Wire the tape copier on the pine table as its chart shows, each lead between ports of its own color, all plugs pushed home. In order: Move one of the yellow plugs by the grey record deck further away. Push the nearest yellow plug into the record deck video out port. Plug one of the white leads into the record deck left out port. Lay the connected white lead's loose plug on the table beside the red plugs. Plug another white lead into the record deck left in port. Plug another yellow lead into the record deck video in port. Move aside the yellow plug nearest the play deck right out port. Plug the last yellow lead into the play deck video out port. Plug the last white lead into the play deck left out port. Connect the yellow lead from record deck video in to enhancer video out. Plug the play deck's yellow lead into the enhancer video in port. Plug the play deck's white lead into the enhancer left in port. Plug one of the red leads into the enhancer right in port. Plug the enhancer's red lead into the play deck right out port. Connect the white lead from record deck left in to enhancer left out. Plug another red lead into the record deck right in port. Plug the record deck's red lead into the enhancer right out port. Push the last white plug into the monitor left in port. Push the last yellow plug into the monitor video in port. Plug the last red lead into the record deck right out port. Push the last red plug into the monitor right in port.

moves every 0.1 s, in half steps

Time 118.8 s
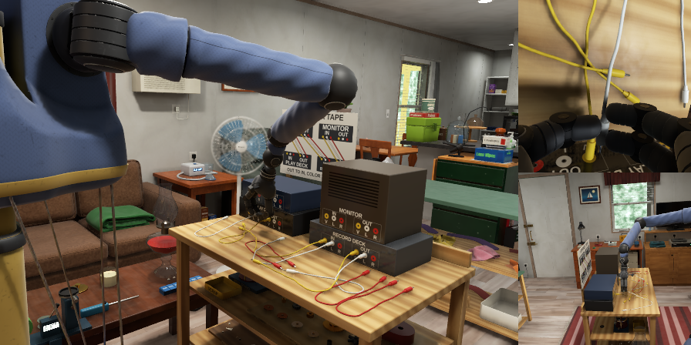C510 R502612639478593531437462568003t500485659i515510660m485511660e548488517

R544542480506502506500
R530532503
R516520509
R505508504t500509495i500493497m500492496
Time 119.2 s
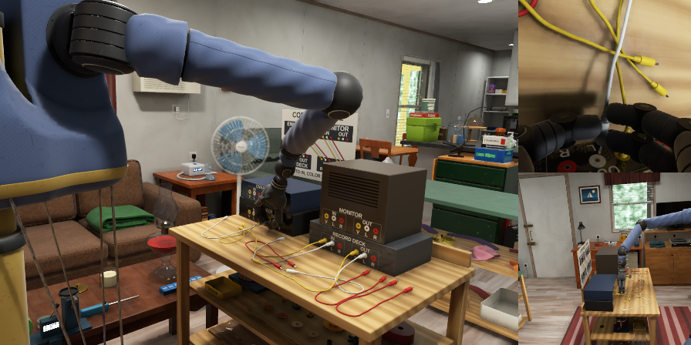C510 R509619638475591533439459568003t500485659i515510660m485511661e549493512

hold
R498498499503502499500
hold
R498502499500500500500
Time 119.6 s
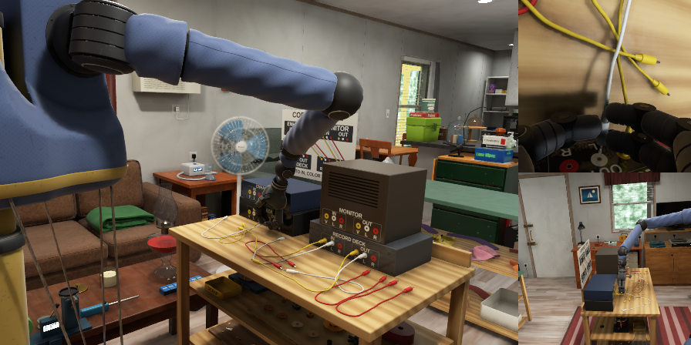C510 R510619637476591534440458568002t500486659i515509661m485511661e549493511

hold
hold
hold
R499498502500502500500
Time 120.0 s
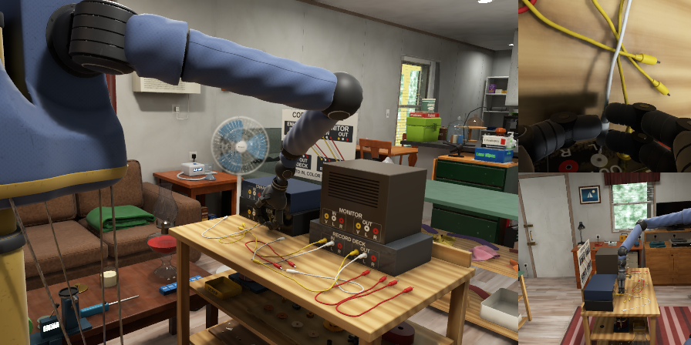C510 R510619638476591534440458568002t500486659i515509661m485511661e549493511

R503498505500504500500
R505498506
R506500506
R505498506503500499500
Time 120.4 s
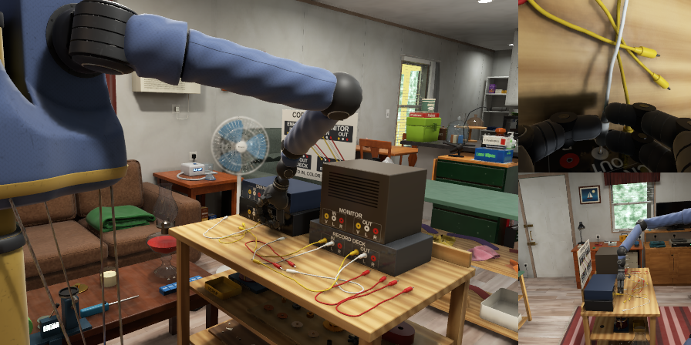C510 R511619639476591534441458569002t500486659i515509661m485511661e549493512

R503498503504502495500
R505498504504504495500
R508498507503502497500
R508498507
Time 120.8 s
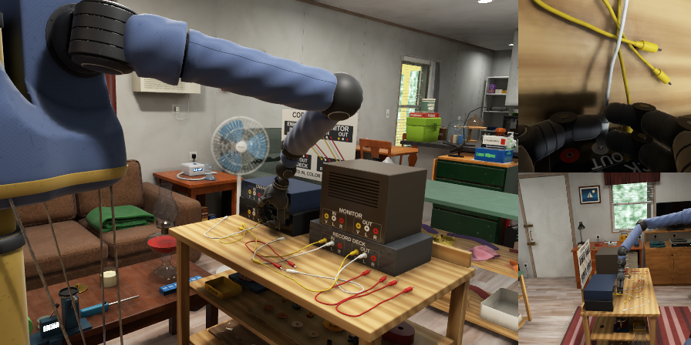C510 R512619640479591537441458569002t500485659i515509661m485511661e549494511

hold
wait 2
R500498500
R496498499t500506496i500497497m500495497
R492502498501502496500t500500498i500503499m500501498
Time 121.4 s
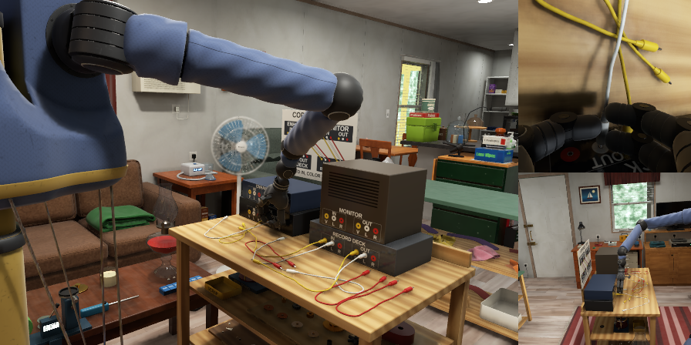C510 R512619640479590537441458569002t500485659i515509660m485511661e550494511

R489508496504504495500t500497499i500507499m500505499
R487512494504504493500t500496500i500507500m500506500e502502494
R489512496504504493500t500496501m500506501
R492506500503502497500
